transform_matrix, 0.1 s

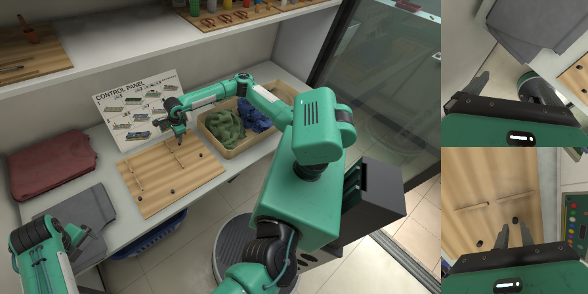R 615 -166 910, -1 0 -100, 84 -54 -1, 25. L 584 443 1021, 1 0 -100, 0 -100 0, 110. Base. Camera 180 417 1752, 20 -59 -78, -91 -40 6
right matrix: 0.541 0.841 -0.010 0.615 0.841 -0.541 -0.005 -0.166 -0.009 -0.006 -1.000 0.910; gripper: 0.025
left matrix: 1.000 0.000 0.007 0.584 0.000 -1.000 -0.001 0.443 0.007 0.001 -1.000 1.021; gripper: 0.110
base: 0.000 0.000 0.000

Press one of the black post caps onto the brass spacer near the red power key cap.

right matrix: 0.541 0.841 -0.008 0.615 0.841 -0.541 -0.002 -0.165 -0.006 -0.006 -1.000 0.901
left matrix: 1.000 0.000 0.008 0.584 0.000 -1.000 -0.001 0.444 0.008 0.001 -1.000 1.021
